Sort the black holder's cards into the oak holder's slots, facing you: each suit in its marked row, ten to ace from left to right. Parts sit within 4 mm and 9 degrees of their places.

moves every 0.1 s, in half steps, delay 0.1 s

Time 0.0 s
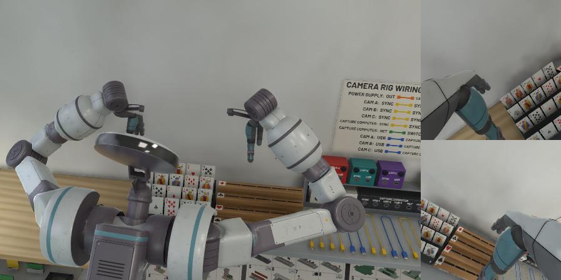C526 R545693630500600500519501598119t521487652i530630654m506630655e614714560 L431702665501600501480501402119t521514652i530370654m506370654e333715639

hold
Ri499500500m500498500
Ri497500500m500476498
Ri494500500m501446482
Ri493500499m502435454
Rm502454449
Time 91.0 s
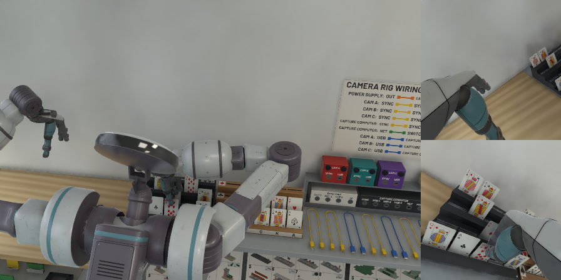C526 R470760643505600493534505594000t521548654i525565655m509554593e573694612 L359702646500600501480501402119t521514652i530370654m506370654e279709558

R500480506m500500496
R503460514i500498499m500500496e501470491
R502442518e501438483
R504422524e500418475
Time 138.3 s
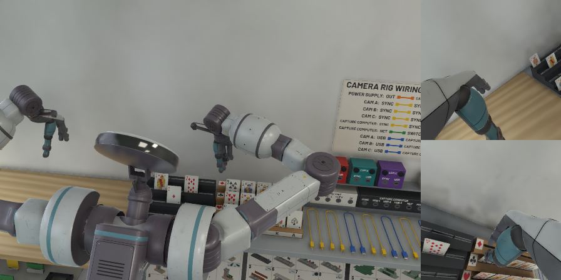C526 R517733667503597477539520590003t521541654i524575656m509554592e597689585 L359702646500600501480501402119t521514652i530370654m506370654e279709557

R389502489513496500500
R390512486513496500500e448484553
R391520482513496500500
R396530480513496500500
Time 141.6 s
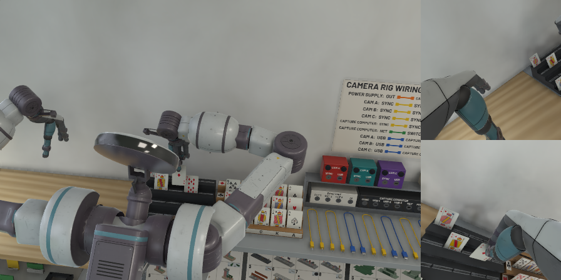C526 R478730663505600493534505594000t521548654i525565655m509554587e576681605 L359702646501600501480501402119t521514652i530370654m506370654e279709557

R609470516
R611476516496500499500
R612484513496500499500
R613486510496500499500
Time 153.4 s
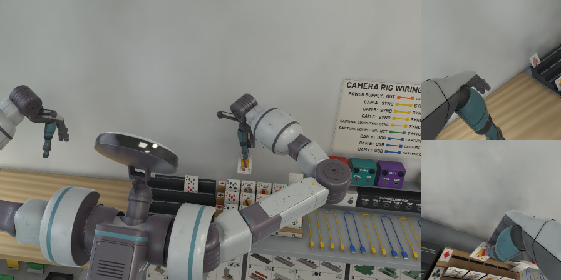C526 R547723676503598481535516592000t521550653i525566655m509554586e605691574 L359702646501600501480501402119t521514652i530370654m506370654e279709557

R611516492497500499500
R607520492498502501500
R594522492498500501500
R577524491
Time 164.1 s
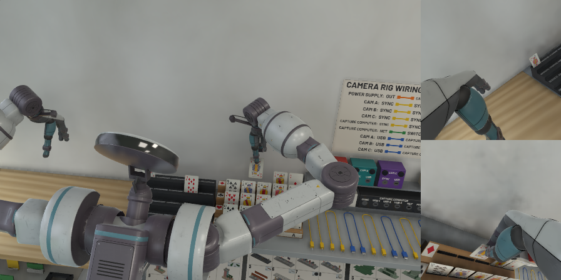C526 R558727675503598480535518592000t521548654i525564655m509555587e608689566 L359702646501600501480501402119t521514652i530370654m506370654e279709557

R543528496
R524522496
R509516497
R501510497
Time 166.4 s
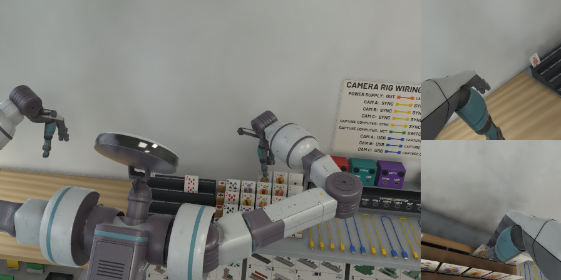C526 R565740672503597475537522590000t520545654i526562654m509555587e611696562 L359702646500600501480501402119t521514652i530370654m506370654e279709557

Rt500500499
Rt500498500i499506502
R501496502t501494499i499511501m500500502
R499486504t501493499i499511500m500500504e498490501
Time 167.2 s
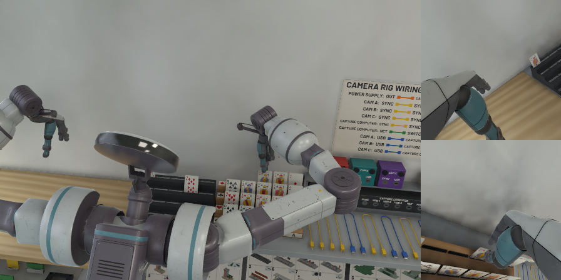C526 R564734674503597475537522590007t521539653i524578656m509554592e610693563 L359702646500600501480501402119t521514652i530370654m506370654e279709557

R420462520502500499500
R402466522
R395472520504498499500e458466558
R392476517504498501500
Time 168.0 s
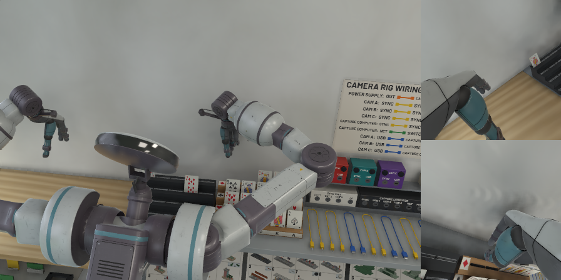C526 R524723682504598480537517591003t521541653i524575655m509554592e595682585 L359702646500600501480501402119t521514652i530370654m506370654e279709557

R389490514506498500500e443474555
R391494514508498499500e440476554
R390496512508498499500
R389498510508498499500
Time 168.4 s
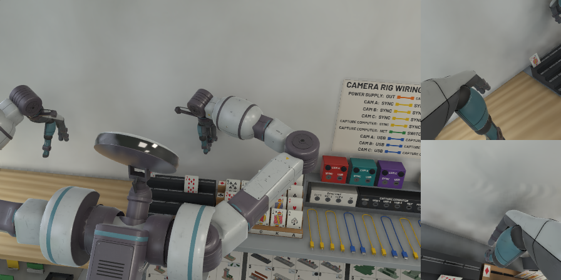C526 R501722685505599485535513593003t521541653i524575655m509554592e583677597 L359702646500600501480501402119t521514652i530370654m506370654e279709557

R387500510506500500500
R387504510506500500500
R389506510506498500500
R391510507506498500500e422486545
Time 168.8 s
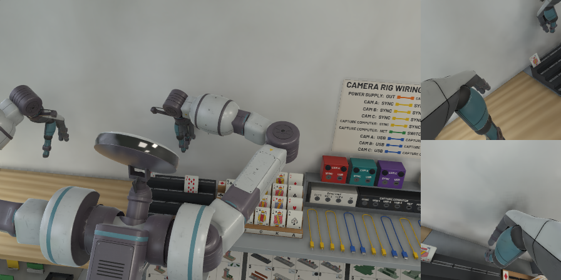C526 R477722687505599489535508593003t521541653i524575655m509554592e568674608 L359702646500600501480501402119t521514652i530370654m506370654e279709557

R390516505506500500500e419486542
R393524502
R401532502
R419538498503498501500
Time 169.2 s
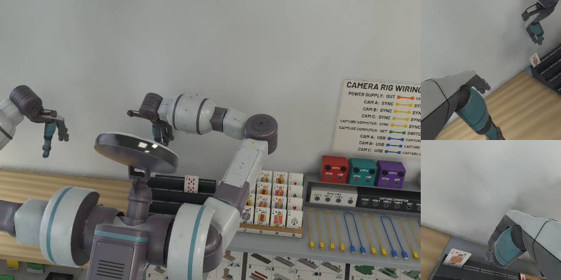C526 R454726688506600492535505594003t521541653i524575655m509554592e551672618 L359702646500600501480501402119t521514652i530370654m506370654e279709557

R439544493
R463544489
R479540488
R490530491
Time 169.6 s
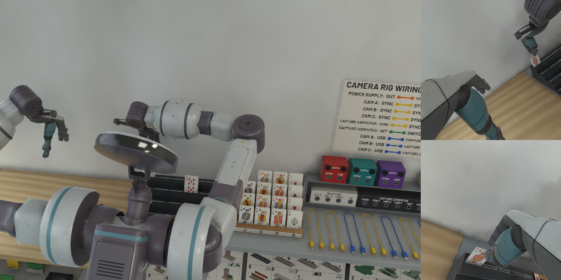C526 R443734686505600493534505594003t521541653i524575655m509554592e540675623 L359702646500600501480501402119t521514652i530370654m506370654e279709557

R498520494
hold
hold
R500500500
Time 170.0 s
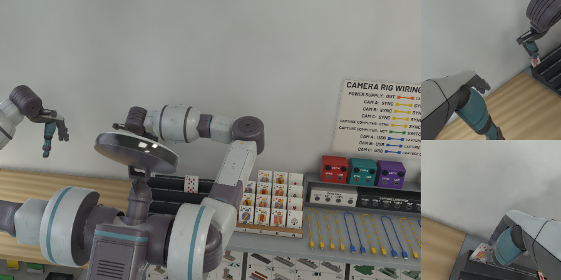C526 R442738685505600493534505594003t521541653i524575655m509554592e540677624 L359702646500600501480501402119t521514652i530370654m506370654e279709557

hold
Rt500501500i500498500
R499504498t500504500i501495500
R499508496i501495500
R498508494t500504500i501494500
R499506496t500504500i500495500
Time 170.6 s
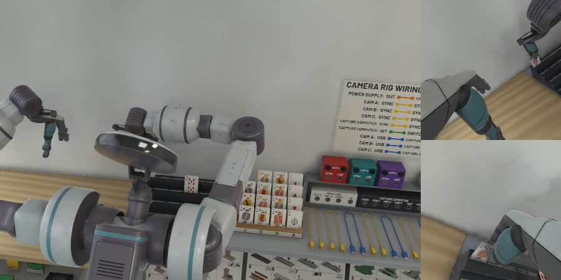C526 R442739685505600493534505594000t521544653i525571655m509554592e540677624 L359702646500600501480501402119t521514652i530370654m506370654e279709557

Rt500504500i500495500
Rt500504500
Rt500504500
R500498500t500501499i501496499
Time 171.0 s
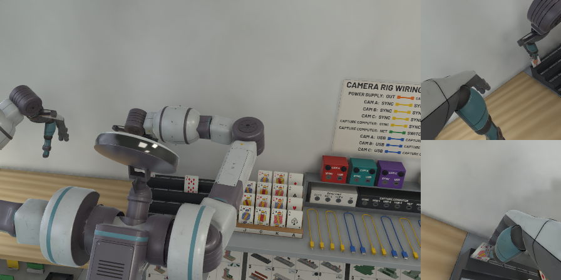C526 R442740684505600493534505594000t522548653i525567656m509554592e540678625 L359702646500600501480501402119t521514652i530370654m506370654e279709557

R501490502t500502499i501495499m500500498
R502478506t500504499i501494498m500500496
R502462512
R505450515m500500497
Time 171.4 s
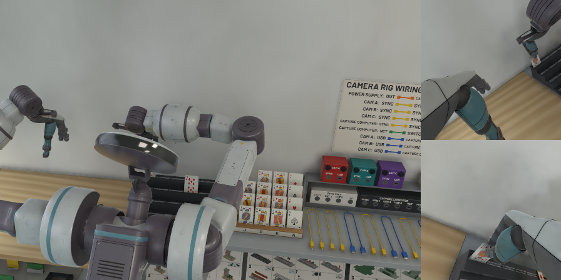C526 R442736685505600493534505594000t521548653i525564655m509555589e540677624 L359702646500600501480501402119t521514652i530370654m506370654e279709557

R515450514
R533456510
R563464504
R589470502498502501500
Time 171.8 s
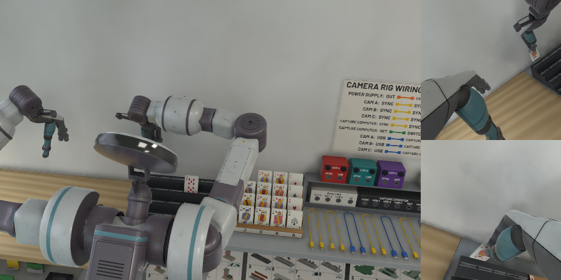C526 R447727688505600493534505594000t521548653i525565655m509555587e542673622 L359702646501600501480501402119t521514652i530370654m506370654e279709557

R605476498496502501500e581494458
R610482495496500499500
R613488491494500500500
R613492491494502500500
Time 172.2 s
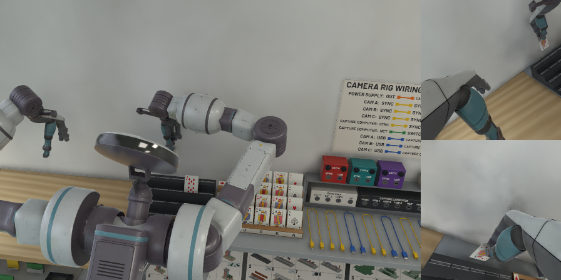C526 R469722687505599491534507594000t521548653i525565655m509555587e558672614 L359702646501600501480501402119t521514652i530370654m506370654e279709557

R613496491494502500500
R613498490494500500500t502504499i500496499m500500499
R613500490492500503500e572514444
R613500490492502503500
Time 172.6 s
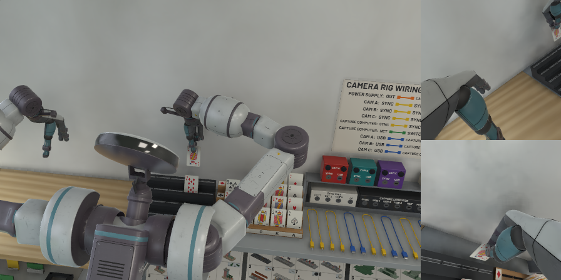C526 R492721685504599487535511593000t521548653i525565655m509555587e575676603 L359702646501600501480501402119t521514652i530370654m506370654e279709557

R614504487494502500500
R614508487494502500500
R611510486494500500500
R611514486494500500500e554520440
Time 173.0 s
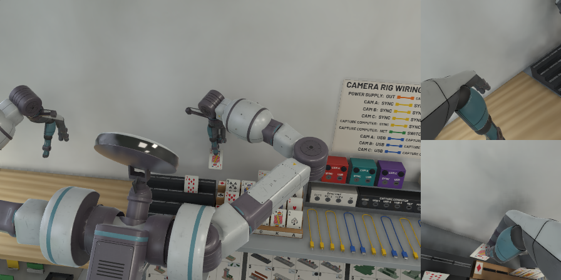C526 R516722682503598482536515592000t521548654i525565655m509555586e589680591 L359702646501600501480501402119t521514652i530370654m506370654e279709557

R609518485
R602520483497502499500
R589522483
R575526485498500501500
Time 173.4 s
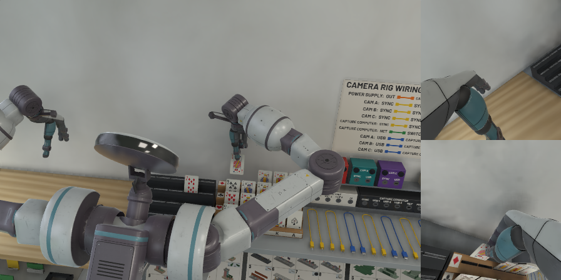C526 R538726679503598480536518592000t521548654i525565655m509555586e600685579 L359702646501600501480501402119t521514652i530370654m506370654e279709557

R556526485
R538526487e520514470
R520522491499500498500e511504482
R509516495
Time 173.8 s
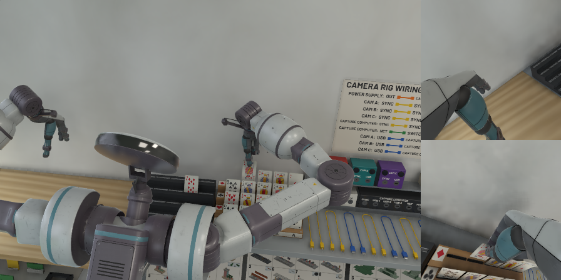C526 R549731676502598479536519592000t521548654i525565655m509555586e606690570 L359702646501600501480501402119t521514652i530370654m506370654e279709557

R503510497
hold
hold
hold
R497504499499498503500
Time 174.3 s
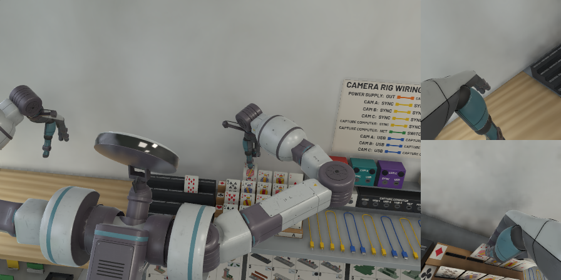C526 R550733675503598479536519591000t521548654i525565655m509555586e607690569 L359702646500600501480501402119t521514652i530370654m506370654e279709557

R497508499497496505500
R499512498497496503500
R501514496
R498518494
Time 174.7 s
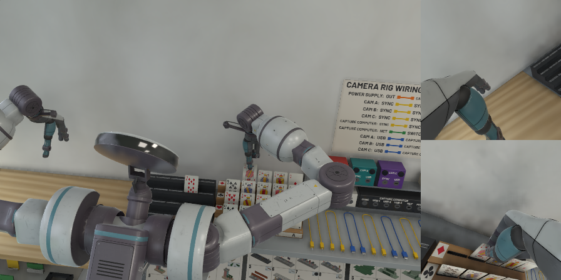C526 R549734675501597478534521592000t521548654i525565655m509555586e607691569 L359702646500600501480501402119t521514652i530370654m506370654e279709557

R498522494
R498522494
R500518494
R501510496
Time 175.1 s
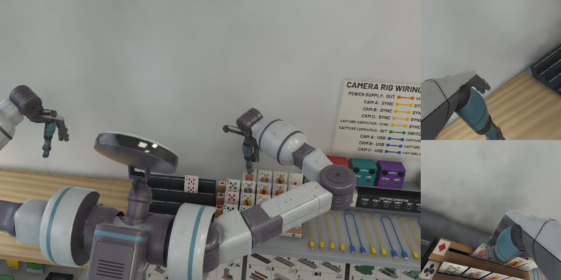C526 R549739674502597477533521592000t521548654i525565655m509555586e608693568 L359702646501600501480501402119t521514652i530370654m506370654e279709557

hold
R500502500
hold
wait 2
Rt500502499i500498499
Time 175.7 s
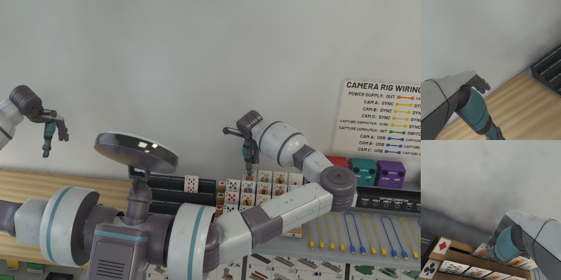C526 R549740673502597478534521592000t521548654i525565655m509555586e608694568 L359702646500600501480501402119t521514652i530370654m506370654e279709557

Rt499500500i500501500
R500502500t500499500
hold
Rt501499500i500501500
Rt501499500
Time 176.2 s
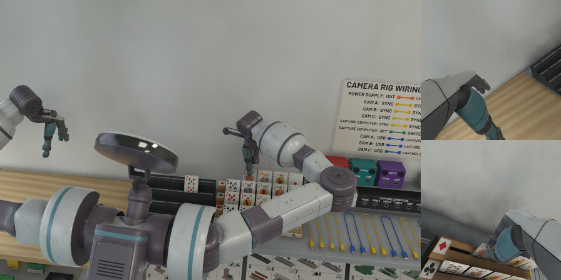C526 R549740673502597477534521592000t521547654i525566655m509555586e608694568 L359702646500600501480501402119t521514652i530370654m506370654e279709557

R500498500t500495500i499505500
R501494502t500492500i499509500m500500503
R501486504t500494500m500500505
R500478506t500498500
R491466510t500501500i500501500m500500503
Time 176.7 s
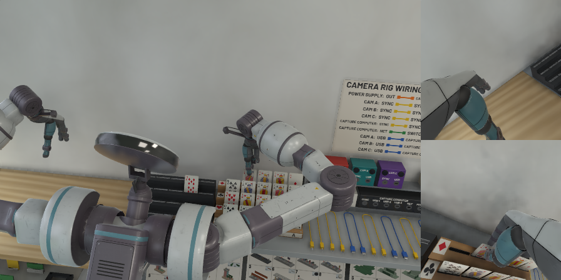C526 R549739674502597478534521592004t521540654i524574655m509554589e608693568 L359702646500600501480501402119t521514652i530370654m506370654e279709557

R479458511
R455458511502500499500e481474525
R434466505504500499500e475468532
R411480500506500498500
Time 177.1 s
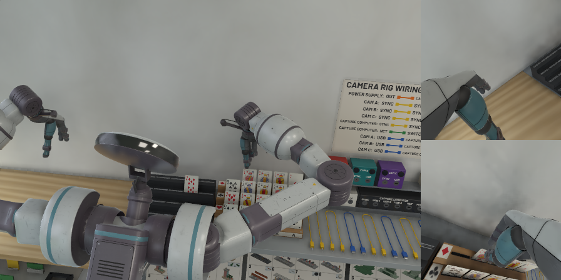C526 R545731676501598478534520592004t521541654i524575655m509554592e605690572 L359702646500600501480501402119t521514652i530370654m506370654e279709557

R399492494508500497500
R391504490510500499500
R392510488512500498500e466482543
R394518485511500496500
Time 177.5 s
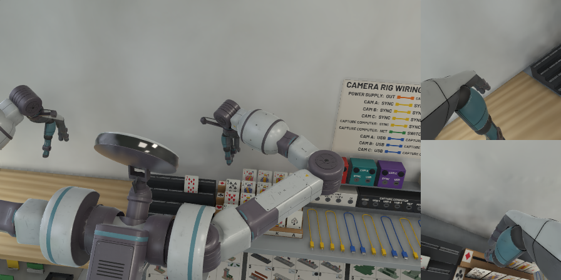C526 R525729675503599484534515593003t521541654i524575655m509554592e599685580 L359702646500600501480501402119t521514652i530370654m506370654e279709557

R395522483511500496500
R401530483508500499500
R410532484506500500500
R423536484e463496542
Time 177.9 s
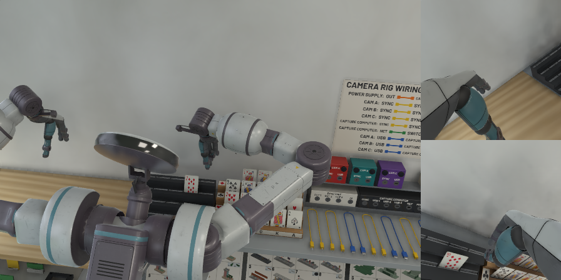C526 R503733672505599491534506594003t521541654i524575655m509554592e591683591 L359702646500600501480501402119t521514652i530370654m506370654e279709557

R437538483502498499500
R458536487
R475534487
R490526491
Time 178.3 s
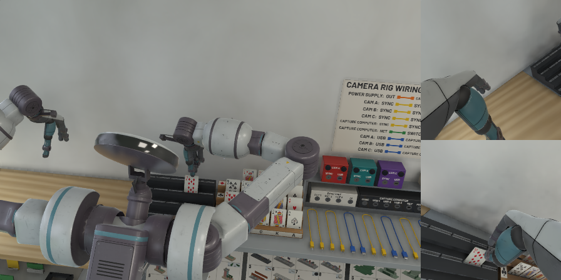C526 R490741669506600493534504594003t521541654i524575655m509554592e584683599 L359702646500600501480501402119t521514652i530370654m506370654e279709557

R498516494
R501508497
hold
hold
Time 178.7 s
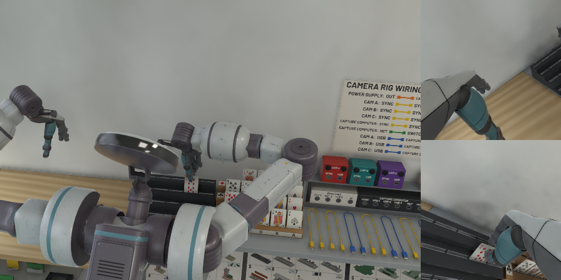C526 R488745667505600493534504594003t521541654i524575655m509554592e584685599 L359702646500600501480501402119t521514652i530370654m506370654e279709557

hold
R499504498t500505500i500496500
R498508494t500506500i500495500
R500508494t500506500i500494500
R501506496t500506500i501494500
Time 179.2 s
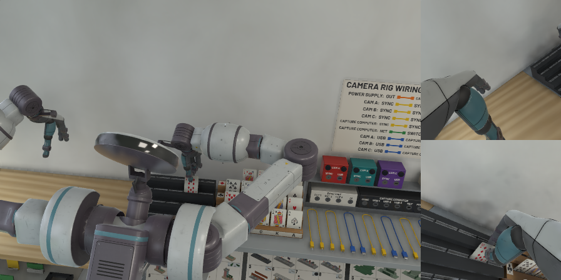C526 R488746667505600493534505594000t521544654i524572655m509554592e584685600 L359702646500600501480501402119t521514652i530370654m506370654e279709557

Ri501495500
Rt501504499i501495499m500500499
Rt501504498m500500497
R500498500t500505498i500495498m500500496
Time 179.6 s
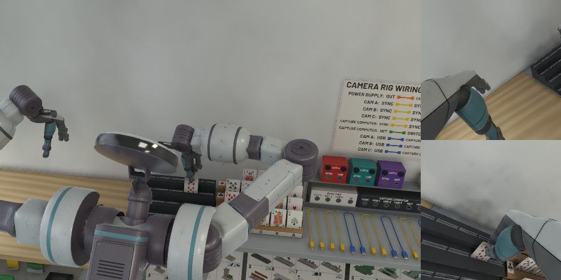C526 R488747666505600493534505594000t521549654i525567656m509554592e584686599 L359702646500600501480501402119t521514652i530370654m506370654e279709557

R499490503m500500496
R500480506t500505499
R502462512m500500498
R502444518
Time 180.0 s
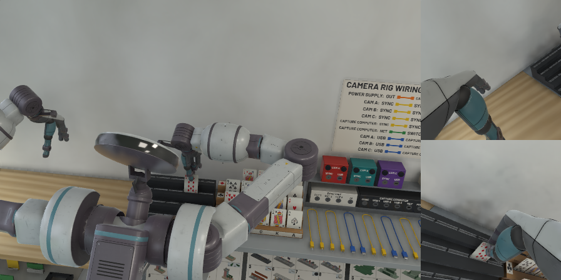C526 R488745667505600493534505594000t521550653i525566655m509554587e584685599 L359702646500600501480501402119t521514652i530370654m506370654e279709557

R503432522e490464495
R506430523498502501500
R518438521496502501500
R534450520494500502500
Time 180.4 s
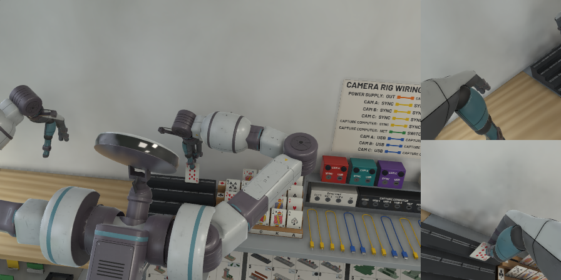C526 R489732671505600493534505594000t521550653i525567655m509554586e582679598 L359702646500600501480501402119t521514652i530370654m506370654e279709557

R562466521492500501500
R585476522490502501500
R602490521490502501500
R604502516490502501500e544516456
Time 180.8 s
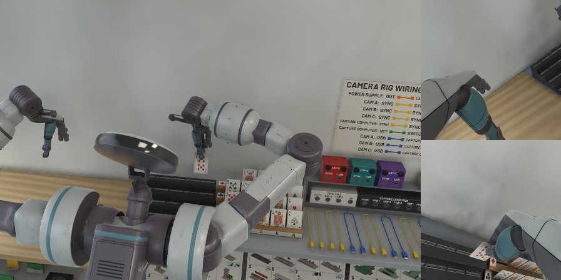C526 R501724675504599487535511593000t521550653i525567655m509554586e586678594 L359702646501600501480501402119t521514652i530370654m506370654e279709557

R601512512490502501500e542518456
R594518511492502501500e538524462
R580526507e536524463
R566528503498500501500
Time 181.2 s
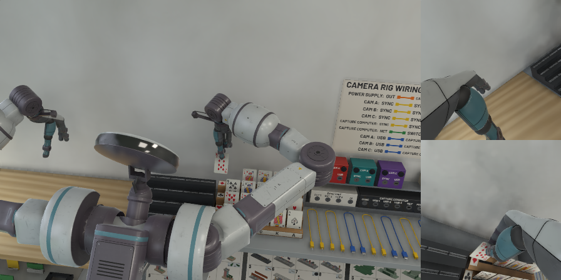C526 R522725678503598480536518592000t521550653i525567655m509554586e595683585 L359702646501600501480501402119t521514652i530370654m506370654e279709557

R550528498
R534526495
R517522494
R507516496
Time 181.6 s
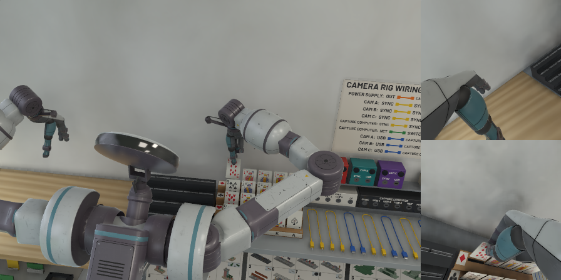C526 R533731678502598479536519591000t521550653i525567655m509554586e600687579 L359702646501600501480501402119t521514652i530370654m506370654e279709557

hold
R500502500
hold
hold
R499504496504496499500
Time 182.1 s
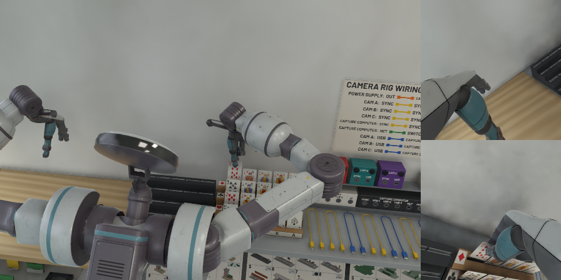C526 R534733677502598479536519592000t521550653i525567655m509554586e601688579 L359702646500600501480501402119t521514652i530370654m506370654e279709557

R497510491506492500500
R499512490
R500514494502498499500
R501518496
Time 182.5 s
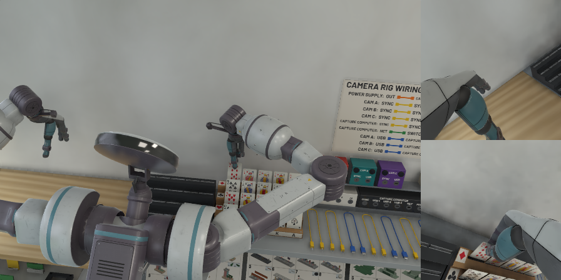C526 R533735676503598482532516593000t521550653i525567655m509554586e603690577 L359702646501600501480501402119t521514652i530370654m506370654e279709557

R498522494
R498522494
R500520494
hold
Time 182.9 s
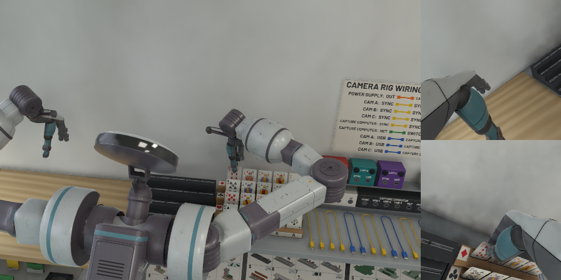C526 R533739675504598482532516593000t521550653i525567655m509554586e603691576 L359702646501600501480501402119t521514652i530370654m506370654e279709557

R499504498
Rt502504499i501495499
hold
Rt502503499i501496499
